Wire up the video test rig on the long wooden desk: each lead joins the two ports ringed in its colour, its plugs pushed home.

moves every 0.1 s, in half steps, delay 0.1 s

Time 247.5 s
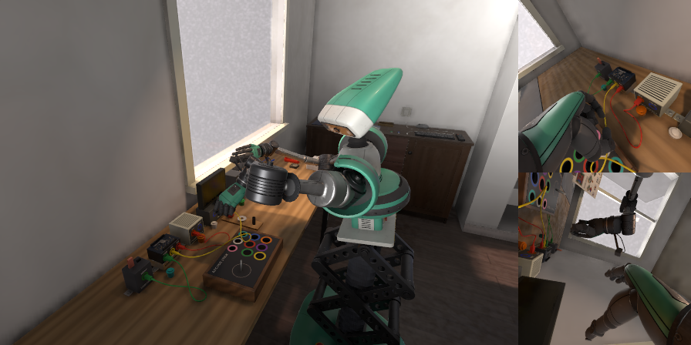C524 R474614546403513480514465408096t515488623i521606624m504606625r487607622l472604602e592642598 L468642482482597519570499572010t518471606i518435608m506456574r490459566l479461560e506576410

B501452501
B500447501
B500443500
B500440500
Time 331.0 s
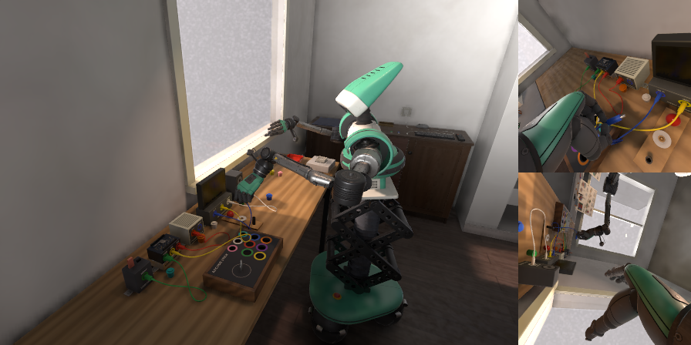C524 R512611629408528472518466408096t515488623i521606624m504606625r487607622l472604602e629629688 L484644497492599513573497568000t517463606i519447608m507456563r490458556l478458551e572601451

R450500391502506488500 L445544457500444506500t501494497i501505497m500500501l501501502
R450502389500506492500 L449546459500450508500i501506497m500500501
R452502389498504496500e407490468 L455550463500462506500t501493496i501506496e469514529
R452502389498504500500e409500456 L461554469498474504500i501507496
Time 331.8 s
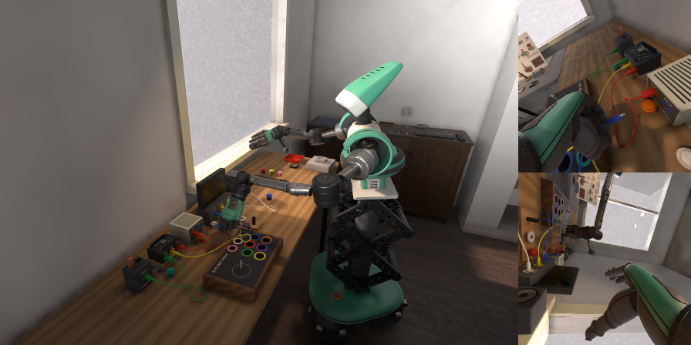C524 R489613578408532478510465407096t515488623i521606624m504606625r487607622l472604602e587629669 L465666482481598507532500595000t518462606i521447608m507456565r490458558l478459552e558610463

R452504387496502516500 L498508498t501494497i499506496m500499498r500499499l500500499
R454506389496502518500 Lt500496498i497504498m500499499
R456506395496504518500
R462506409496504518500 L500498500t501495498i500505497m500500501l500500501
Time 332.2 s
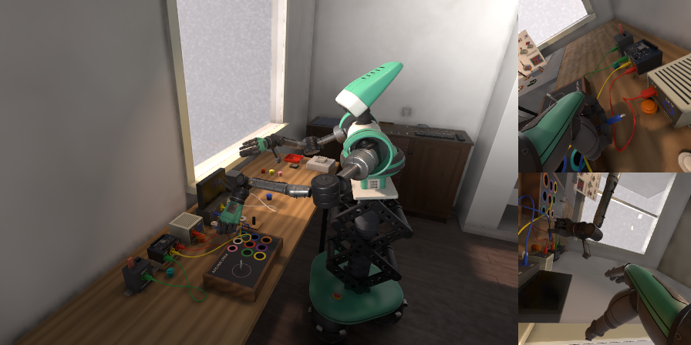C524 R480613558405522479512464407096t515488623i521606624m504606625r487607622l472604602e578635652 L465667482480598507531500595000t517462606i519447609m507455563r490457557l478459551e558611464

R473504434498502514500
R485504460500502508500
R494500484498500504500
hold
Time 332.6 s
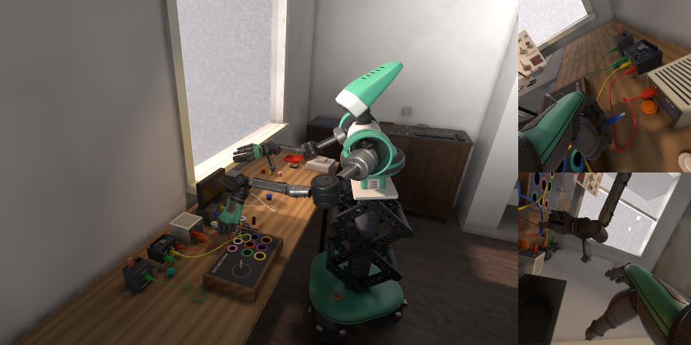C524 R475614545403514481513464407096t515488623i521606624m504606625r487607622l472604602e574637636 L464667482480598507531500595000t517462607i519447609m507455564r490457557l478459552e558611464

R500500502500500500500
hold
hold
L490502506502502496500
L476504512504506492500
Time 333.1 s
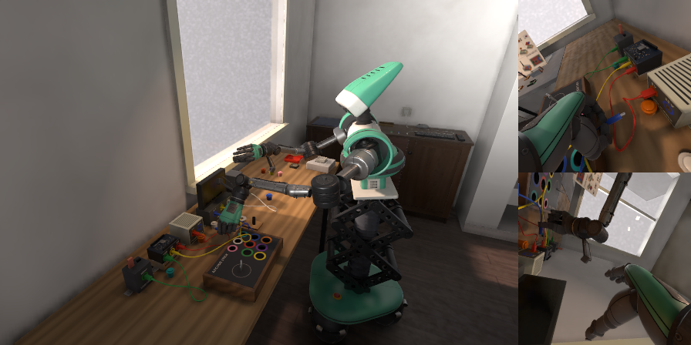C524 R475614545403513481514464408096t515488623i521606624m504606625r487607622l472604602e574637636 L464667482480598507531500595000t517462607i519447609m507455564r490457557l478459552e558611464

L462508521506508488500
L454512525508508484500
L454512525508508486500r500501501l501500500
L458512521504506492500m500501501
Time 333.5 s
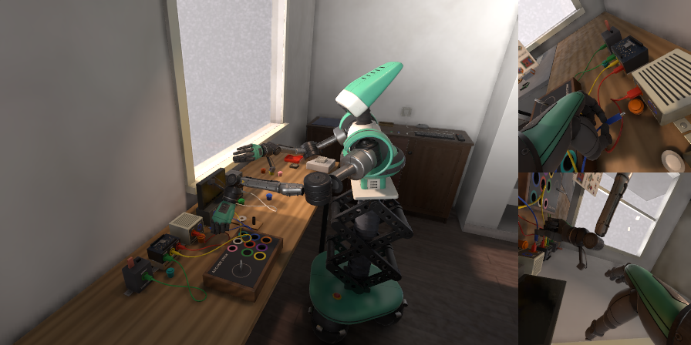C524 R475614545403513481513464408096t515488623i521606624m504606625r487607622l472604602e574637636 L457669486490599512536492593000t517462607i519447609m507455564r490457557l478459552e551612472

L466512517m500501502r500501502l501501501
L474512512500500500500m500501503l500501502
L482510508
L488504506m500500501
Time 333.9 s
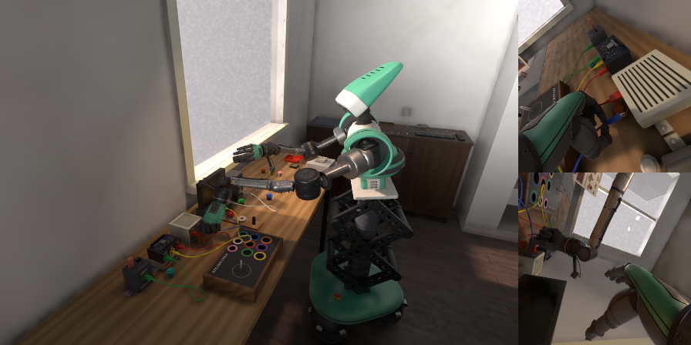C524 R475614545403513481513464408096t515488623i521606624m504606625r487607622l472604602e574637636 L450672490495599514538489592000t517462607i519447609m507456566r490458559l479459553e545613483

Lm500499499l501500499
Lr500500499
hold
hold
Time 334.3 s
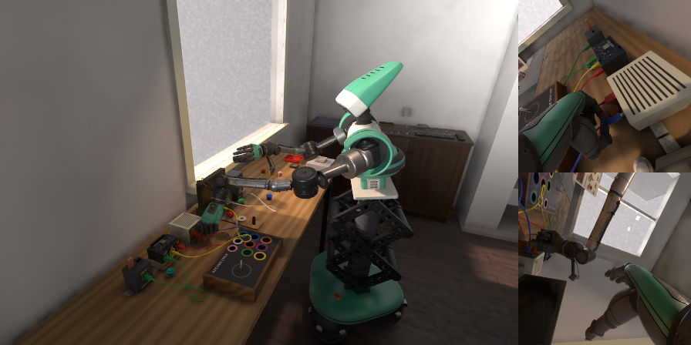C524 R475614545403513481514464408096t515488623i521606624m504606625r487607622l472604602e574637636 L448673491494599514538489592000t517462607i519447609m507455566r490458559l479460553e544614486

hold
L500500502
hold
L498498504
L496498504
L492498504
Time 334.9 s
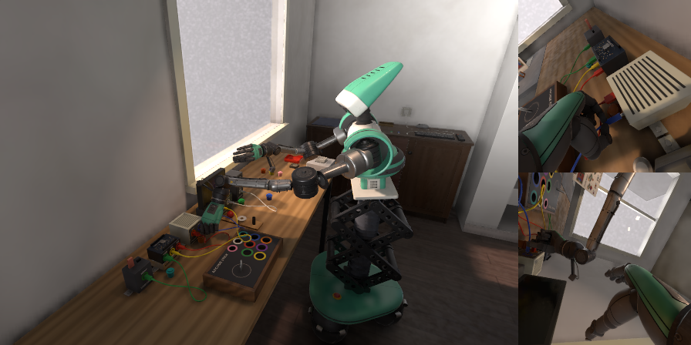C524 R475614545403513481514464408096t515488623i521606624m504606625r487607622l472604602e574637636 L448673491494599514538489592000t517462607i519447609m507455566r490458558l479460553e544614486

L492498504
L490498506m500500499r500499499l500499499
L490498508t501494497i501506496m500500498
Lt502493497
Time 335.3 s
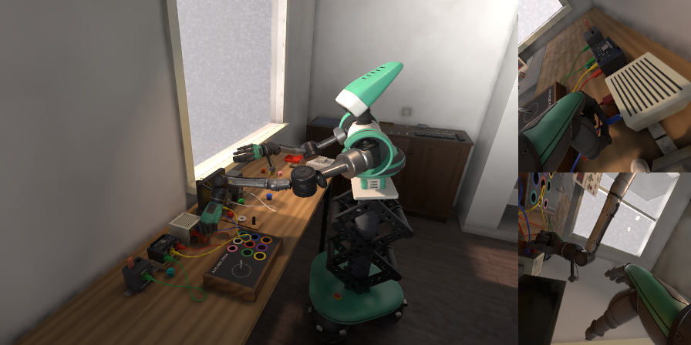C524 R475614545403513481514464408096t515488623i521606624m504606625r487607622l472604602e574637636 L447673491494599514537489592000t516462607i519447609m507455565r490458558l479459553e543614488

Lt502493496i501507495
Lt503492496i502508495
L494498506
Lt503491495i502509494
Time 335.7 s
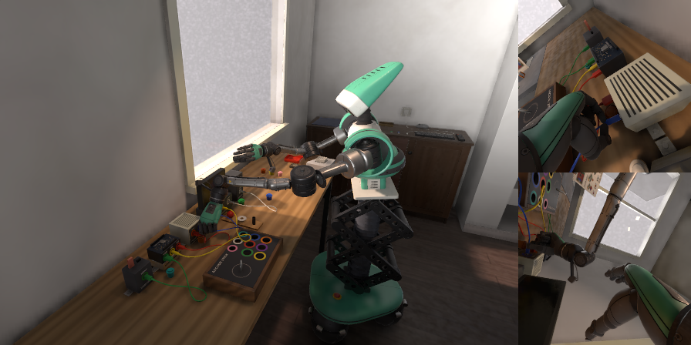C524 R475614545403513481514464408096t515488623i521606624m504606625r487607622l472604602e574637636 L447673491494599514537489592000t516462607i520447609m507455564r490457557l479459552e542614489

Lt502490495i501510494r499500499
Lt502490494l500500499
L494496510t503489494i502511493l501500500
L492496512500502502500m500500502r500501501l500500501
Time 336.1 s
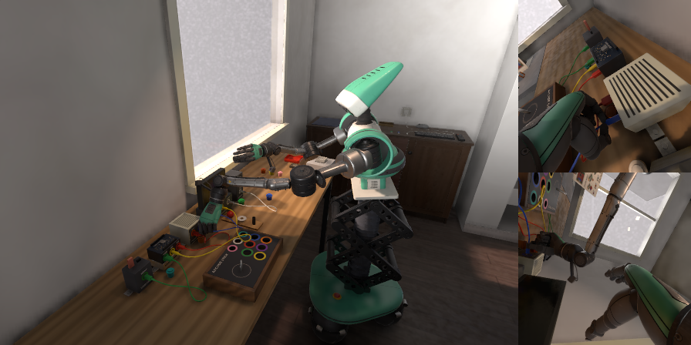C524 R475614545403513481514464408096t515488623i521606624m504606625r487607622l472604602e574637636 L447673491494599514537489592000t516462606i519447608m507455564r490457557l478459552e542614489

L488496516502502504500t503488493i502512492r500501502l500501502
L484496518i503513492m500500502
L480494522502502504500t504487492i503513491
L476492526502502506500
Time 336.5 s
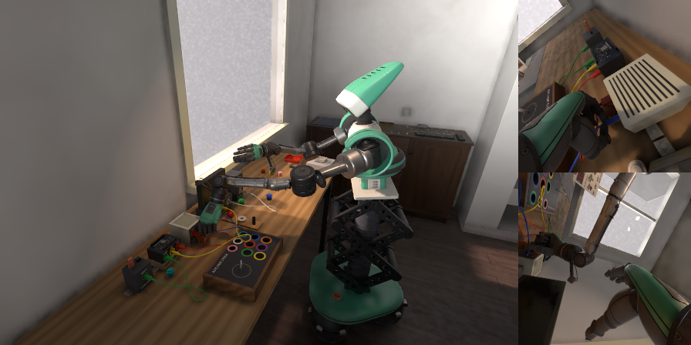C524 R475613545403513480514464408096t515488623i521606624m504606625r487607622l472604602e574637636 L446673492493599515537489592000t515462606i519446609m507455566r490458558l478460553e542614490

L478492524t505486492i503515490
L482494524t506486491i504516489
hold
Lt506484491i504517488
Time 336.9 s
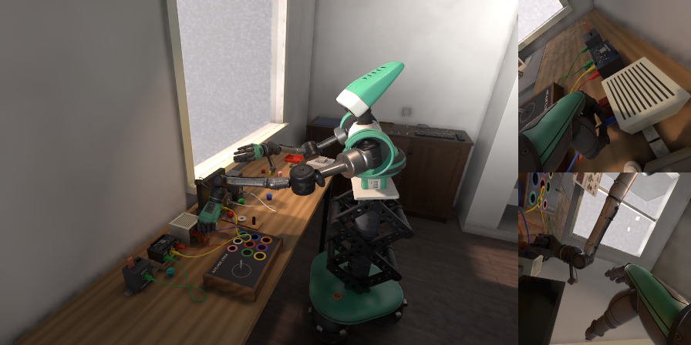C524 R476613545403513481514464408096t515488623i521606624m504606625r487607622l472604602e574637636 L445673493491599515537489592000t514461606i519446609m507455566r490458559l478460553e541614492

hold
L486496520t506483490i504518487
L490496514
L496498508t506484490
L504498502t505491494i503510492m500500502r500500502l501500502
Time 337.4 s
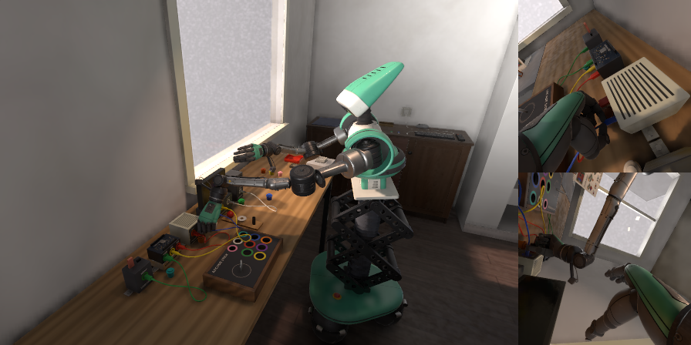C524 R475613545403513481514464408096t515488623i521606624m504606625r487607622l472604602e574637636 L445673493491598515537489592000t514461606i519446610m507455566r490458559l478460553e542614491

R498500502 L508498498t503502499i500499497m499499504l501502503e508492478
L508496498t502507500i499493498m499501507r500501506l501501505
L508488498t502507500i499492499
L510478496m500501504r500502503
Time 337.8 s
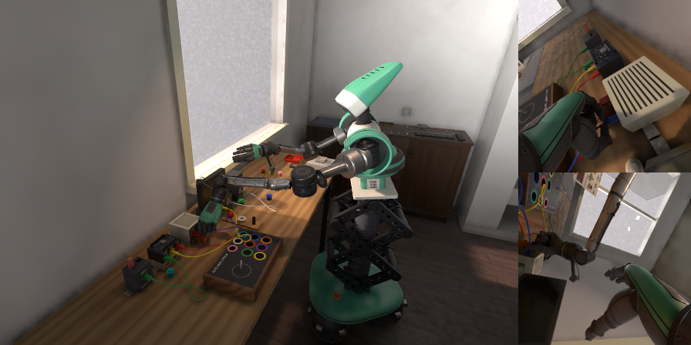C524 R475614546403513481513464408096t515488623i521606624m504606625r487607622l472604602e574637636 L446672493491598515539489592001t517465606i518442607m506456572r490459563l479461558e543613487

L518460490t500504500i499496500r500500502l500500501
L536440483i500497500r500500501l500500501
L552426475500504500500
L561420471500512504500
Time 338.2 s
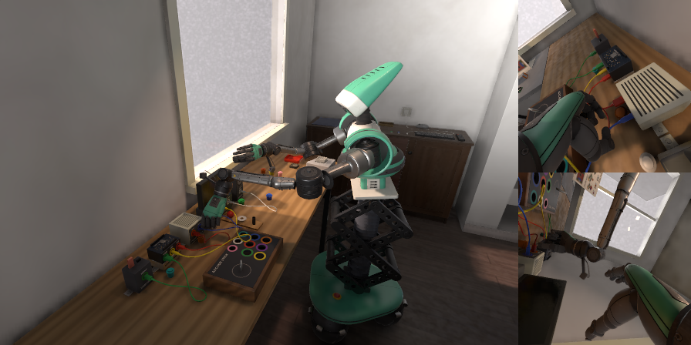C524 R475614545403513481514464408096t515488623i521606624m504606625r487607622l472604602e574637636 L453660489490598515539490591009t517470606i518436607m506457574r490460566l479461559e549609474

L563422471500522510500
L558432473498536514500
L550444477498544516500
L540458483498540514500
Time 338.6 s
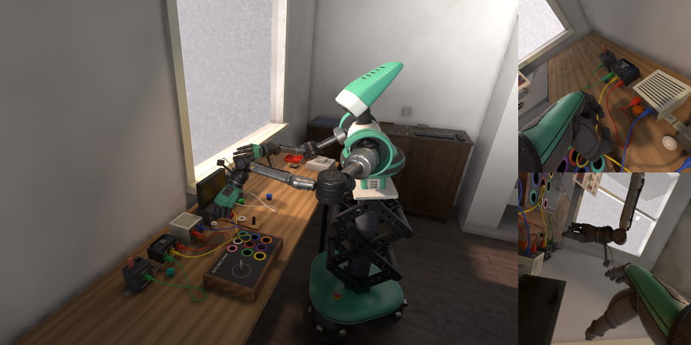C524 R475614545403513481514464408096t515488623i521606624m504606625r487607622l472604602e574637636 L464647484485598516557495582009t517470606i518435607m506457574r490460566l479461560e560605460

L528470489498528510500
L512484496500514506500
hold
hold
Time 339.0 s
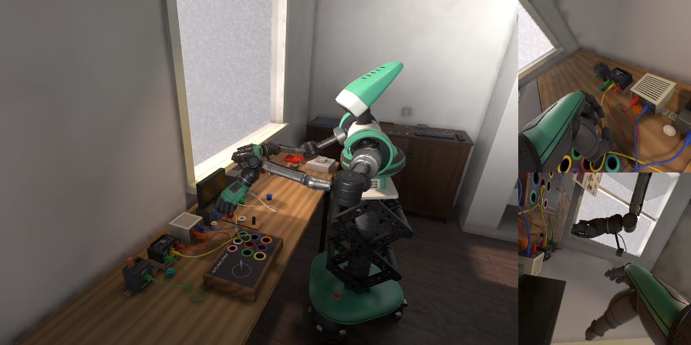C524 R475614545403513481514464408096t515488623i521606624m504606625r487607622l472604602e574637636 L469641482481597518571501571009t517470606i518435607m506457574r490460566l479461560e572602451

hold
L502500500
Lt500503500i499498500
R506498504 L504494500t499508500i498493500
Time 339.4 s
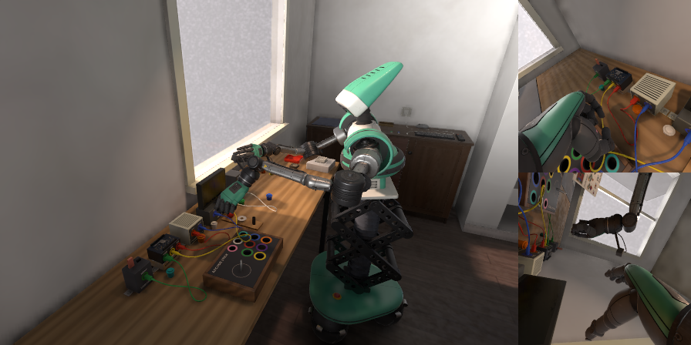C524 R475614545403513481514464408096t515488623i521606624m504606625r487607622l472604602e574637636 L469642482481597518570500571010t517471606i518435607m506457574r490460566l479461560e572602451

R514496510 L508486502t498511501i498488500
R528494521 L518472502t498510501
R543492531e528530525 L528462501
R553490537 L532452501t501502500
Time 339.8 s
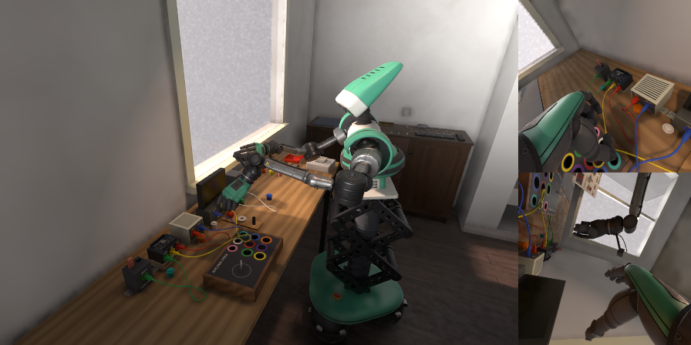C524 R481613550403513481514464408096t515488623i521606624m504606625r487607622l472604602e578641640 L472637482481597518570500571027t515483607i516423607m506457574r490460566l479461560e574600450

R555490539 L534448503t501501500
R553490539 L532450503
R551490535 L530454503
R539492527 L524464502
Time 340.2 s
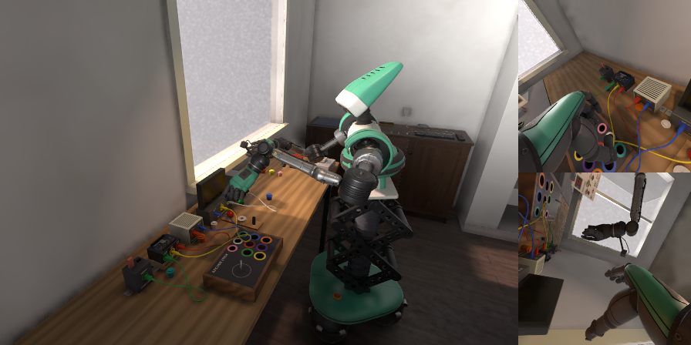C524 R492610558403513481514464408096t515488623i521606624m504606625r487607622l472604602e585646648 L480626483481596518570500571028t516483607i516423607m506457574r490460566l479461560e578598448

R524494518 L516478500
R512498510 L508490500
hold
hold
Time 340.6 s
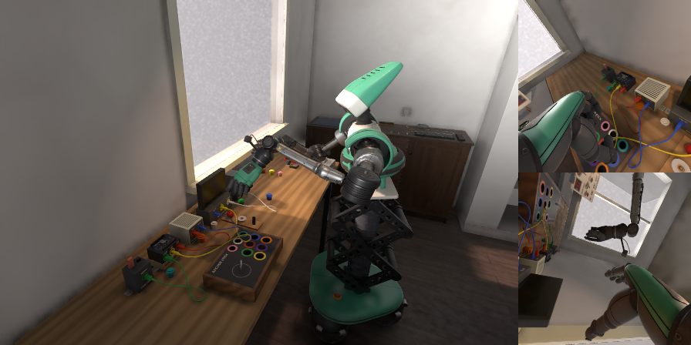C524 R496610561403513481513464408096t515488623i521606624m504606625r487607622l472604602e588647650 L482623483481596518570500571028t516483607i516423607m506457574r490460566l479461560e579597447

hold
L500498500
hold
hold
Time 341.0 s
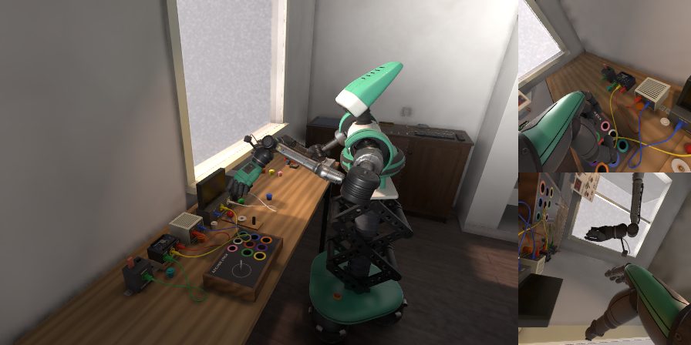C524 R496610561403513481513464408096t515488623i521606624m504606625r487607622l472604602e588647650 L482623483481596518570500571028t516483607i516423607m506457574r490460566l479461560e579597447

hold
hold
hold
hold
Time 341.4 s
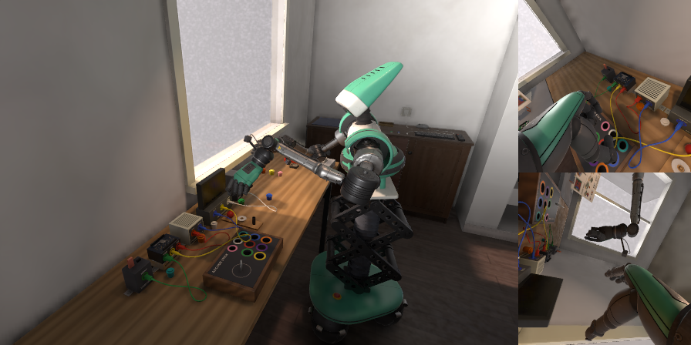C524 R496610561403513481513464408096t515488623i521606624m504606625r487607622l472604602e588647650 L482623483481596518570500571028t516483607i516423607m506457574r490460566l479461560e579597447

done
